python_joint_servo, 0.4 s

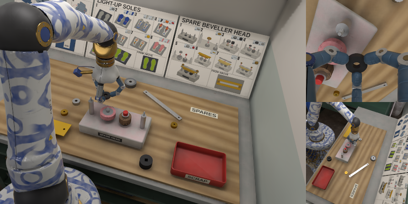R joints -33 16 -34 107 11 60 -6, 471 23 117, 0 0 -100, 100 0 0, 29, tips 0 -23 132, 19 10 132, -19 11 132. Torso joints 488. Base. Camera -146 -237 721, 73 10 -67, 25 -96 13
arm.servo_j([-0.568, 0.287, -0.601, 1.874, 0.185, 1.039, -0.108])
arm.gripper.move(0.029)
arm.move_thumb(0.000, -0.023, 0.132)
arm.move_index(0.019, 0.010, 0.132)
arm.move_middle(-0.019, 0.011, 0.132)
torso.move(0.488)
base.move(0.000, 0.000, 0.000)

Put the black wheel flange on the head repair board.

arm.servo_j([-0.515, 0.556, -0.520, 1.597, 0.304, 1.069, -0.086])
arm.gripper.move(0.014)
arm.move_thumb(0.000, -0.017, 0.128)
arm.move_index(0.009, 0.005, 0.126)
arm.move_middle(-0.009, 0.005, 0.126)
